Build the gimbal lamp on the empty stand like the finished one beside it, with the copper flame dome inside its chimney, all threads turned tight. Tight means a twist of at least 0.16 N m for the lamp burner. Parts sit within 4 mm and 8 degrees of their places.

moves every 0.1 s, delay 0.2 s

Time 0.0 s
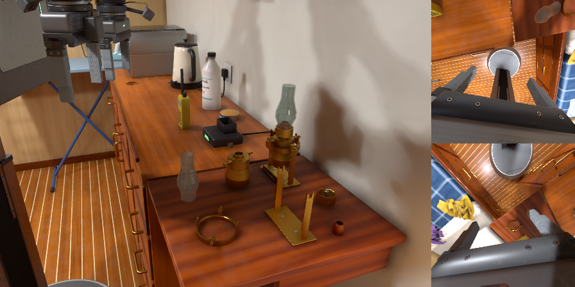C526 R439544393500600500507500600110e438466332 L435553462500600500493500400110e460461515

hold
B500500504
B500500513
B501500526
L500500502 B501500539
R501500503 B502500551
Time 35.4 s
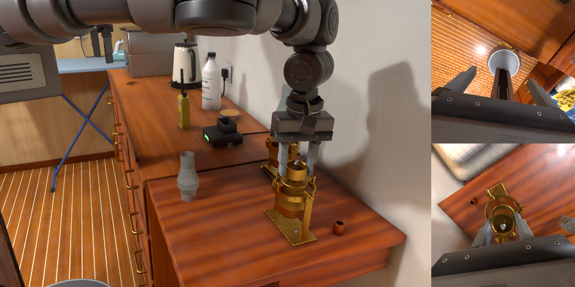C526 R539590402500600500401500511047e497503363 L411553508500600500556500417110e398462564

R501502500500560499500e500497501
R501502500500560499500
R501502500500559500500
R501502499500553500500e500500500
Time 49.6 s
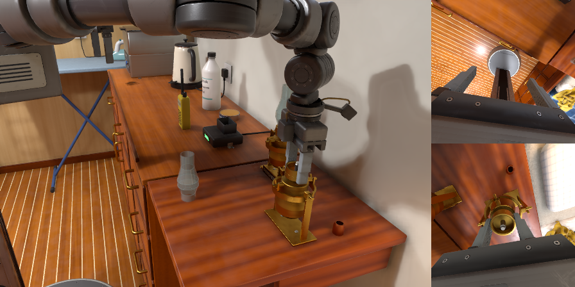C526 R540591401499600500503500400046e497503363 L412554508500600500556500417110e398462564

R500500500500558500500e500500500
R500500500500558499500
R500500500500558499500e500497501
R500500500500557500500
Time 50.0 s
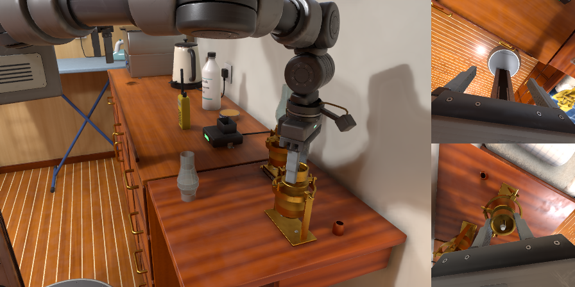C526 R540591402500600500431500427046e497504363 L412553508500600500556500417110e398461564

R500500500500557500500e500497501
R500500500500557500500
R500500500500558500500
R500500500500558500500e500503499
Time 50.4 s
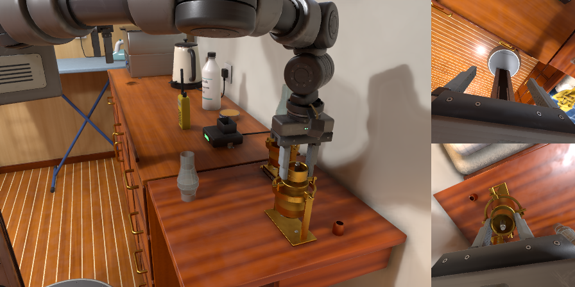C526 R540591402500600500400500496046e497503363 L412553508500600500556500417110e398462564

R500500500500558500500e500498500
R500500500500557500500
R500500500500557500500e500500500
R500500500500558500500
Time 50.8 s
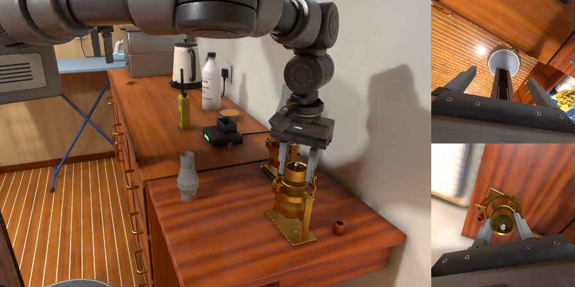C526 R540591402500600500433500574046e497504363 L412553508500600500556500417110e398461564

R499500500500555500500e500496501
R499500500500548500500
R499500500500535500500
R500500500500519500500
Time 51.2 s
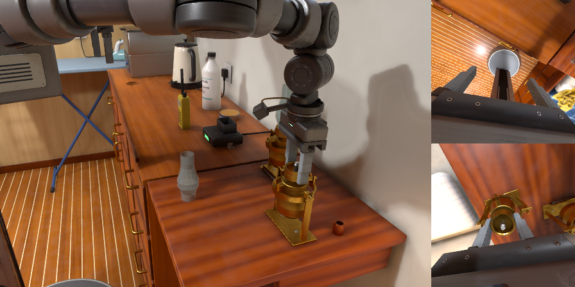C526 R540591402500600500490500600046e497503363 L412553508500600500556500417110e398461564

hold
hold
hold
R500500500500500500511
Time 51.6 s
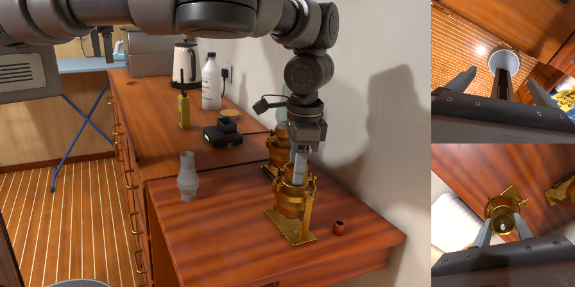C526 R540591401500600500507500600046e497504363 L412553508500600500556500417110e398461564

hold
hold
hold
R499499500500496500500
R499499500500481500500
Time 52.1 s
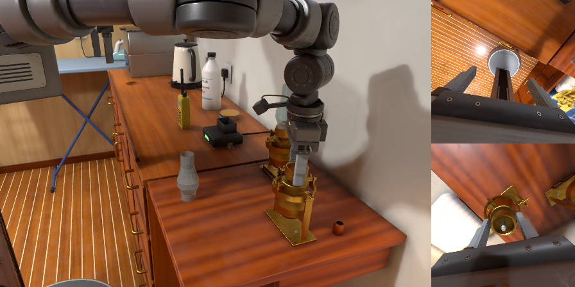C526 R540592401500600500507500600057e497504363 L412553508500600500556500417110e398461564

R500499500500464500500
R500500500500451500500e500493502
R500500501500446500500
R499500500500443500500
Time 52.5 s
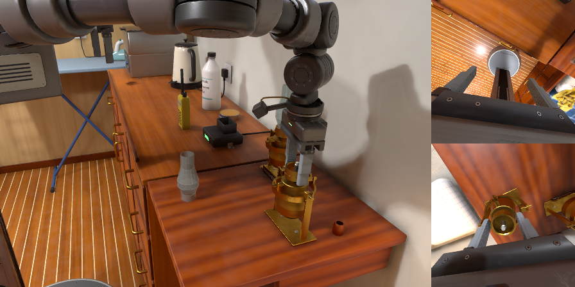C526 R540591401500600500467500594057e497503363 L412553508500600500556500417110e398462564

R499500500500442500500
R500500500500442500500
R500499500500442500500e501493504
R500500500500442500500
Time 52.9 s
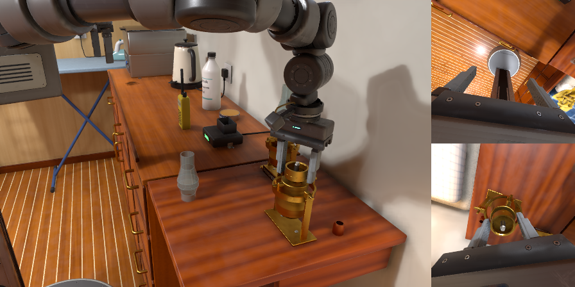C526 R539592402500600500406500535057e497501363 L412553508500600500556500417110e398462564

R500499500500442500500
R500500500500443500500
R500499500500442500500
R500500500500442500500
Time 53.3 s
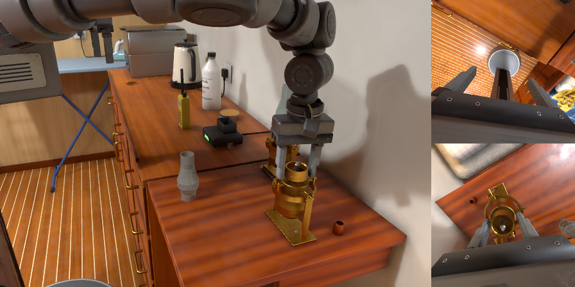C526 R540591402500600500405500467057e497499364 L412553508500600500556500417110e398461564

R500500500500442500500e500503499
R500500500500442500500
R499500500500443500500
R500499500500443500500e500500500
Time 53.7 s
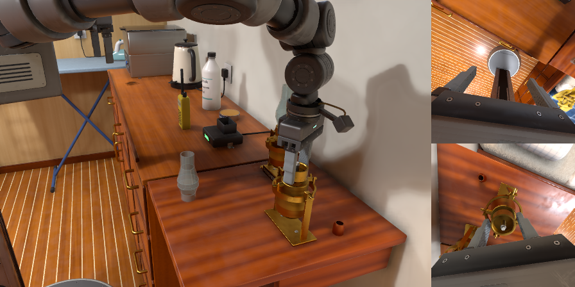C526 R540592401499600500456500410057e497499364 L412553508500600500556500417110e398461564

R500500500500442500500
R500500500500442500500
R500500500500443500500e500503499
R499499500500442500500
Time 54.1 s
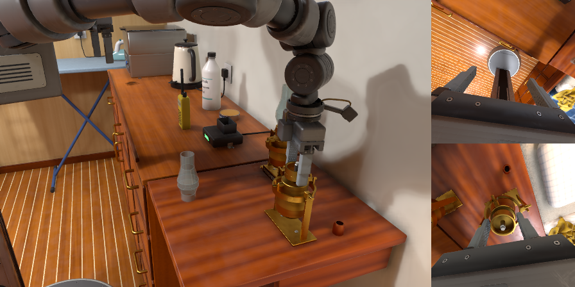C526 R540592401500600500532500405057e498499365 L412553508500600500556500417110e398462564

R499500500500442500500
R500499501500442500500
R500500500500443500500
R500500500500443500500e500501499
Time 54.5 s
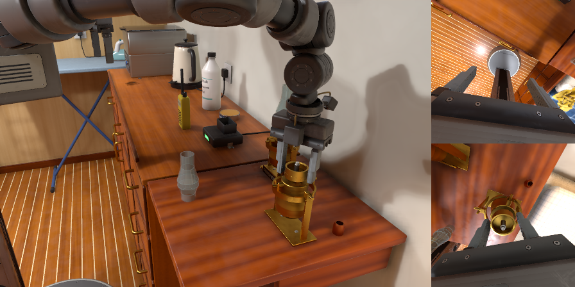C526 R540591402500600500590500456057e497499364 L412553507500600500556500417110e398462564

R500500500500444501500e500505498
R500500500500452501500
R500500500500464500500
R500500500500480500500
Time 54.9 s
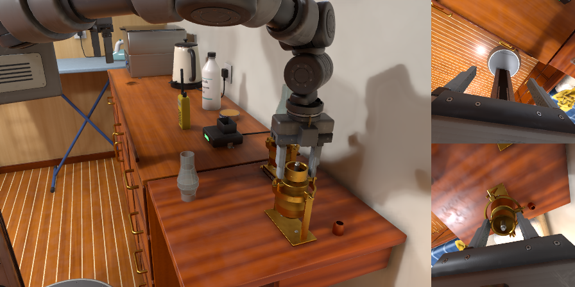C526 R540591401500600500596501527057e498499364 L412553508500600500556500417110e398462564

R499499500500492500500
hold
R500500500500500500484
hold
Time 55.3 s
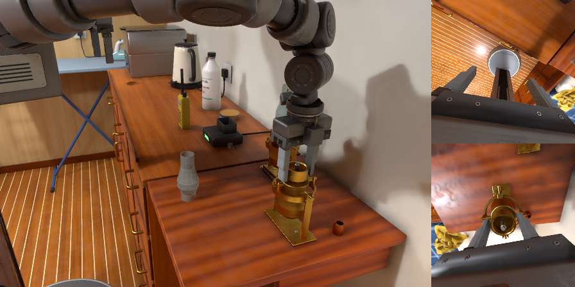C526 R539591401500600500590500544057e497499364 L412553508500600500556500417110e398462564

R500500500
hold
R500500500500503500500
R500500500500516500493
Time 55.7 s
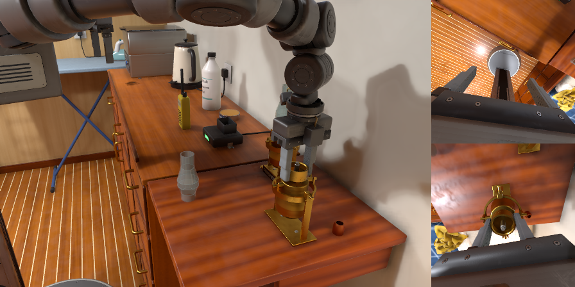C526 R540592401500600500590500544047e497499364 L412553508500600500556500417110e398462564

R500500500500531500504
R500500500500544500500
R500500500500553499500
R500500500500557499500
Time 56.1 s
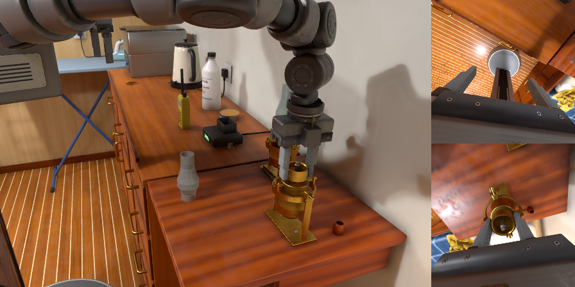C526 R540592401499600500599501510047e498501364 L412553508500600500556500417110e398462564

R500500500500558499500e500504499
R500500500500557500500
R500500500500557500500
R500500500500557500500
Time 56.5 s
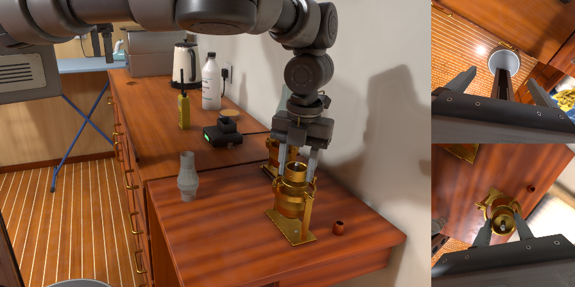C526 R540592401500600500578500438047e497503363 L412553508500600500556500417110e398461564

R500500500500558500500
R500500500500558499500e500497501
R500500500500558499500
R500500500500558500500
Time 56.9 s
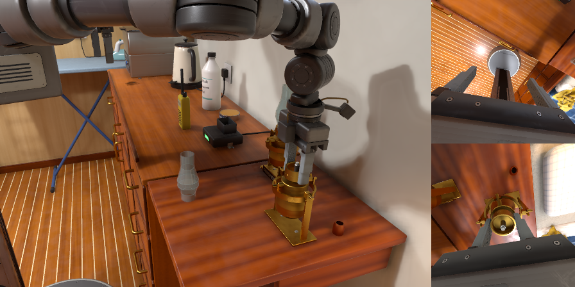C526 R540592401499600500512500401047e497504363 L412553508500600500556500417110e398462564

R500500500500557500500e501502502
R500500500500557500500e501497503
R500500500499557500500
R500500500500553500500
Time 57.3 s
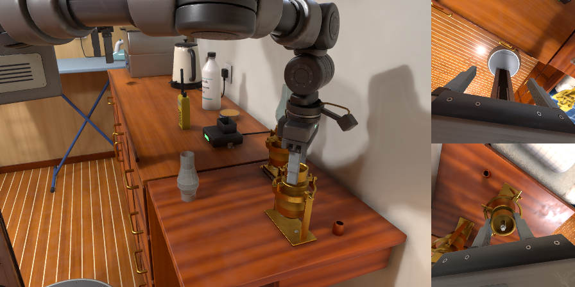C526 R540592402500600500439500421047e497504363 L412553508500600500556500417110e398461564

R500500500500548500500
R500500500500539500500e500496501
R499499500500531500500
R499499500500523500500
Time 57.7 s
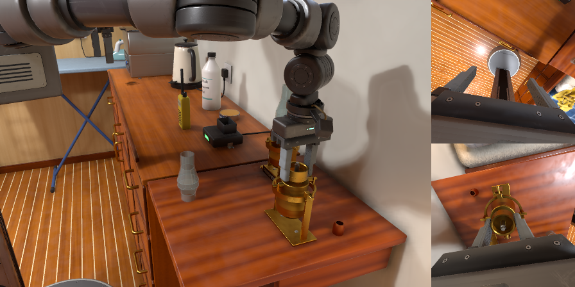C526 R540592401500600500404500472047e497504363 L412553507500600500556500417110e398462564

R499499500500515500500
hold
R500499500500503500500
hold
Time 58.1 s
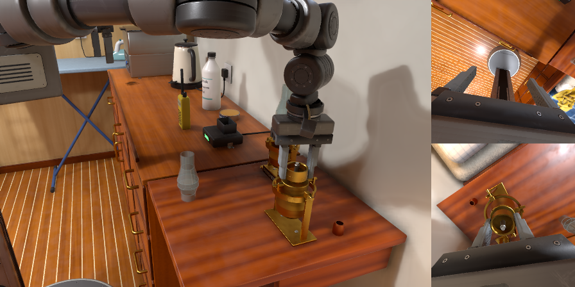C526 R540592402500600500400500493046e497504363 L412553508500600500556500417110e398462564

hold
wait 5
R500499500500510500500
R500499500500520500500
R500499500500524500500
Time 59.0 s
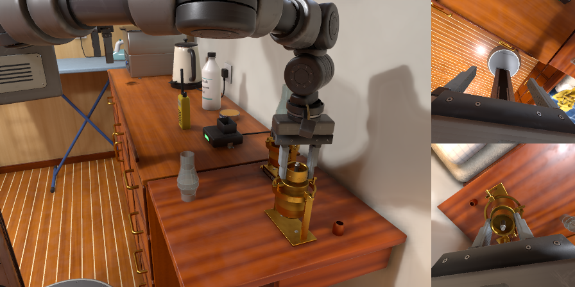C526 R540592402500600500400500497046e497504363 L412553508500600500556500417110e398462564

R499499500500521500500
R499499500500517500500e500499500
R499499500500512500500
R499499500500507500500
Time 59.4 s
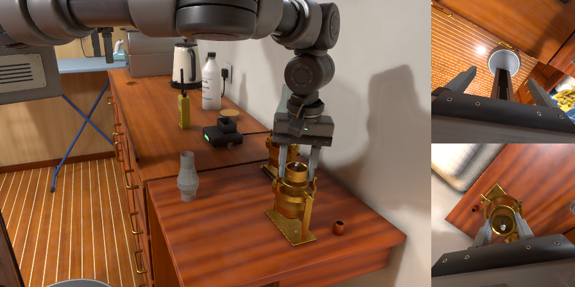C526 R540592402500600500402500522047e497505363 L412553508500600500556500417110e398461564

hold
hold
R500499500500501500520
hold
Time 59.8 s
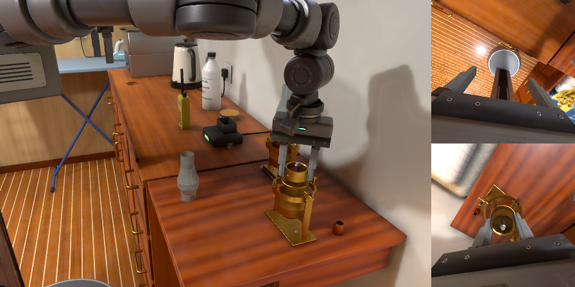C526 R540592402500600500404500529046e497504363 L412554508500600500556500417110e398461564

hold
hold
hold
hold
R499499500
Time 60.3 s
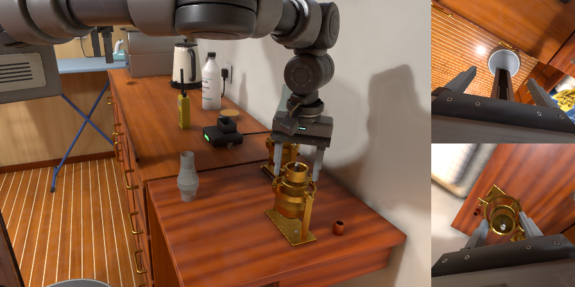C526 R540591402500600500405500530066e497504363 L412553508500600500556500417110e398461564

R499492500e500493502
R500483500500499500476e499485502
R501471501500497500500e498479502
R502464500500494500500e497475502
R508463498499489500500e498475506
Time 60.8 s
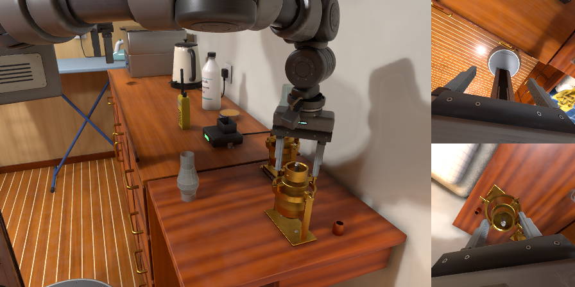C526 R540586402500600500404500529050e497500363 L412553508500600500556500417110e398462564

R516470496499486500500
R524484495500484500500
R529497494500483500500
R531507493500481500500
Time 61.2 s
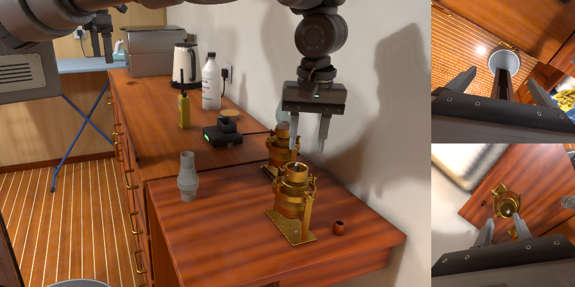C526 R545574400500600500401500512042e497492366 L411553508500600500556500417110e398462564

R529512493499481500500
R526516494500480499500
R522520495500480499500
R518524495500480499500
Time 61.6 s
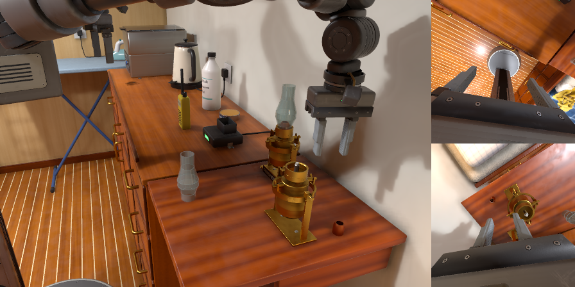C526 R557578398499600500401499486042e501494377 L412553508500600500556500417110e398461564

R516527496500481500500
R513530497500481500500e508526516
R510532498500481499500e505529513
R506535498500480499500e503530509
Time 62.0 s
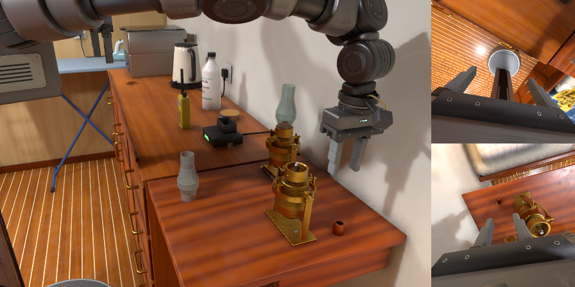C526 R563588396499600500408499461042e504502385 L412553508500600500556500417110e398461564

R504536499500481500500e503529512
R502536499500483500500e502530512
R500534500500486500500
R500527500500491499500
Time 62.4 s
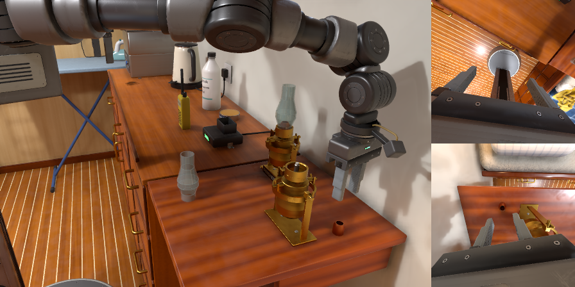C526 R565602396499600500421499438042e506514390 L411554507500600500556500417110e398462564

R500519500
R500510500
R500504500
hold
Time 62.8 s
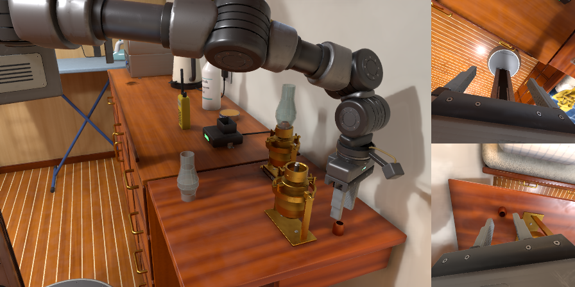C526 R565611396500600500426500432042e506520391 L412553508500600500556500417110e398461564

hold
R500505501
R500512501500499500500
R500518501
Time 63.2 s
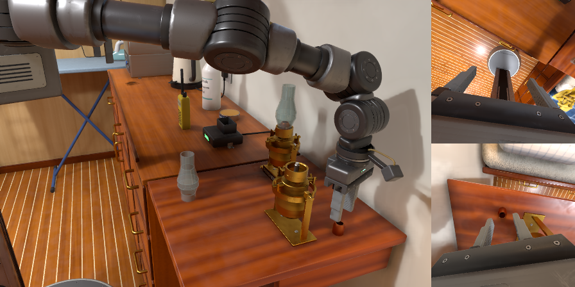C526 R565612396500600500426500432042e506520392 L412553508500600500556500417110e398461564

R500520501
R500516501
R500511500
R500505500
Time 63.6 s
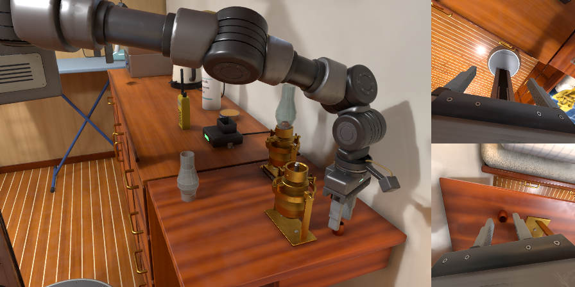C526 R565619396500600500427500432042e505526395 L412553508500600500556500417110e398461564

R500503500
hold
hold
hold
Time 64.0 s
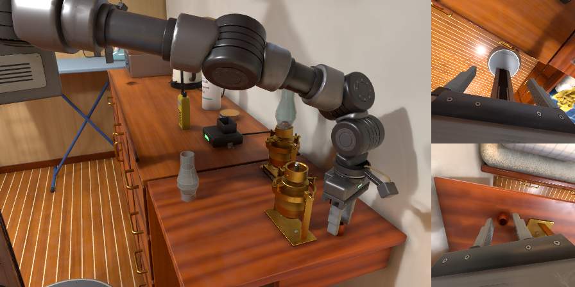C526 R565620396500600500427500432042e505528396 L412553508500600500556500417110e398461564

R500499500500500500478
hold
hold
hold
hold
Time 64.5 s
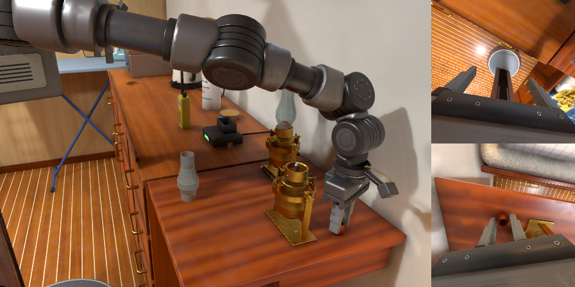C526 R565620396500600500427500432023e505528396 L412553508500600500556500417110e398461564

hold
R500491500
R499480500
R499466500
R497456500
R494446502
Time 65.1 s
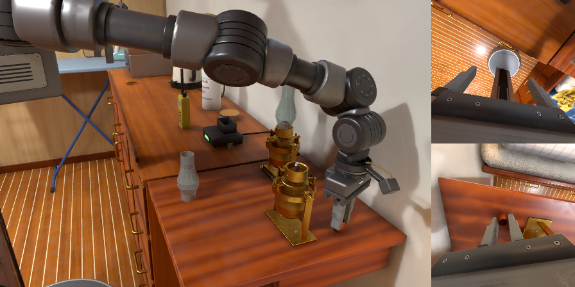C526 R565614396500600500427500432023e506522393 L412554508500600500556500417110e398462564

R489443503
R482443504
R476444505
R469448506e486466465
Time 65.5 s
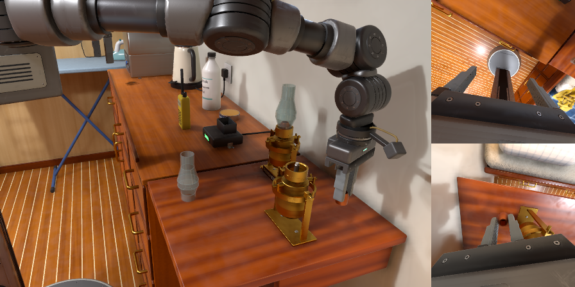C526 R563595397501600500427500432023e504506382 L412553508500600500556500417110e398462564

R464453507e484465468
R462463508e484468473
R463473508e486477478
R470490506e491490484
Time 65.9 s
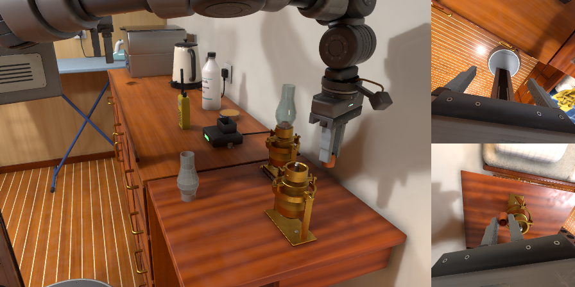C526 R551575399501600500427501432023e498493368 L412553507500600500556500417110e398462564

R479505504
R489515502
R496516501
R499511500500500501500
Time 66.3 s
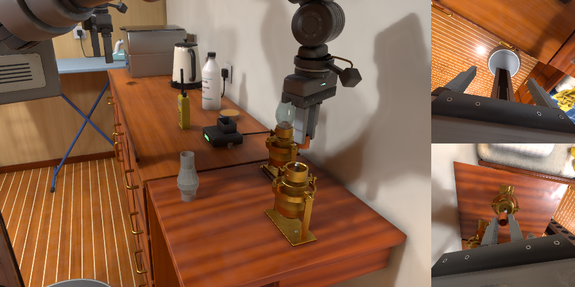C526 R540573402501600500427500432023e495491363 L411553508500600500556500417110e398461564

R500506501
hold
hold
hold
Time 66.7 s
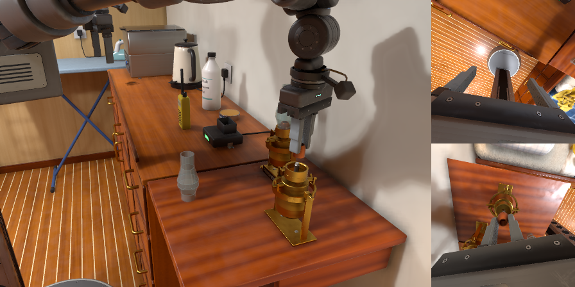C526 R540576402500600500427500432023e496493363 L412553508500600500556500417110e398461564

R500500499
hold
hold
hold
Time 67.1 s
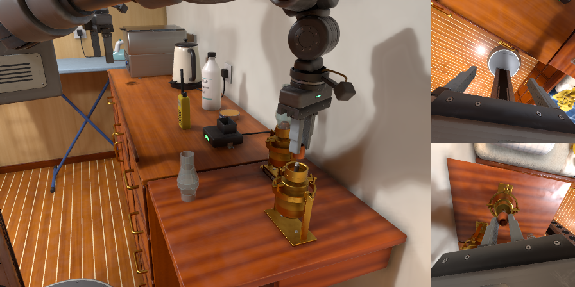C526 R540576401500600500427500432023e496493363 L412553508500600500556500417110e398461564

R499505500
R499511499
R499514499
R500513500
R500511500
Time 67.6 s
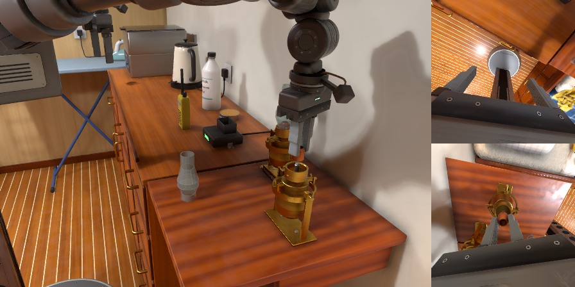C526 R539579401500600500427500432023e496494363 L411553508500600500556500417110e398461564

R500511500
R500510500
R500509500
R500506500
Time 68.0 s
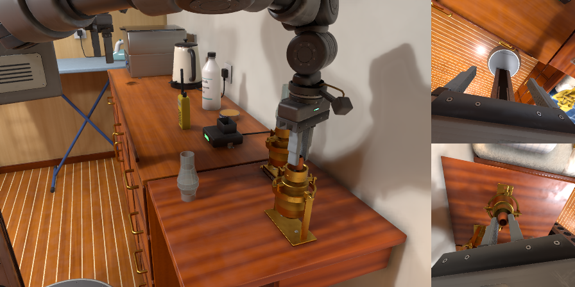C526 R540584401500600500427500432023e497496363 L412553508500600500556500417110e398461564

hold
hold
hold
hold
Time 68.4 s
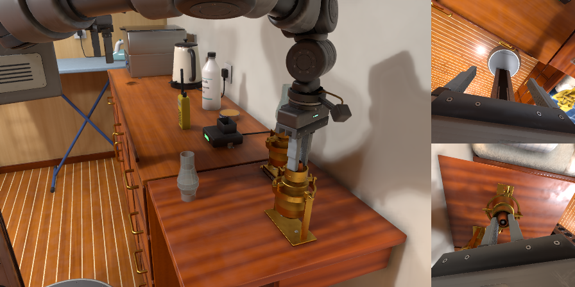C526 R540586401500600500427500432023e497497363 L412553508500600500556500417110e398461564

hold
R499501500
hold
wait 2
R500501500500500500517
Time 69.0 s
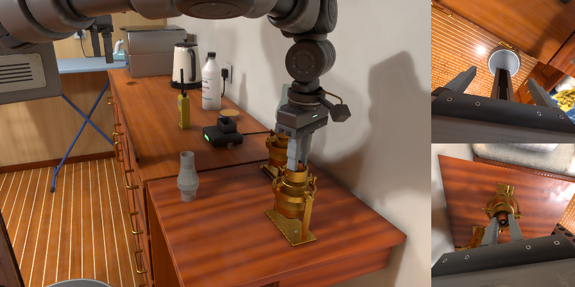C526 R539586401500600500427500432023e497497363 L411553508500600500556500417110e398461564

hold
hold
hold
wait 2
R500498500500500500514
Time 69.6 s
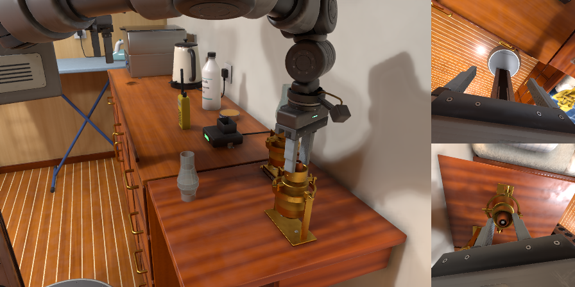C526 R539586401500600500427500432040e497497363 L412553508500600500556500417110e398462564

R500491500
R499482500
R492473503
R484469507
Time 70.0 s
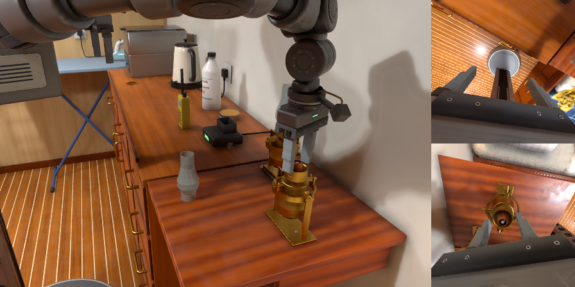C526 R540584401500600500427500432054e496496363 L412553508500600500556500417110e398461564

R471473513
R460481518500500500500e492486491
R451490522e492485493
R447497524e495490496
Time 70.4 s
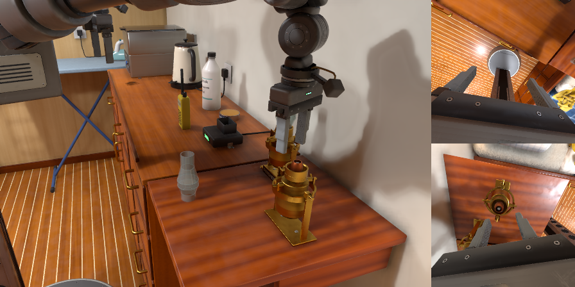C526 R532573405500600500427500432054e493491359 L412553508500600500556500417110e398461564

R445502524e499496500
R445505525e502496504
R445508525
R445510525
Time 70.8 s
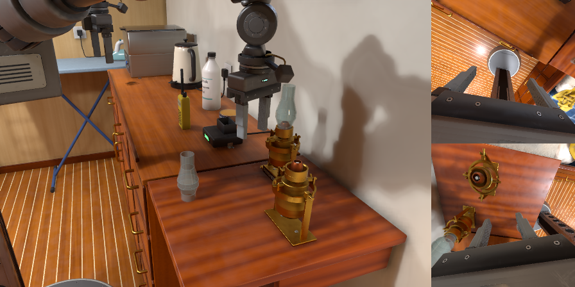C526 R509572415501600500427501432054e492488359 L412553508500600500556500417110e398461564

R446513524
R449518523
R458524519
R470527514
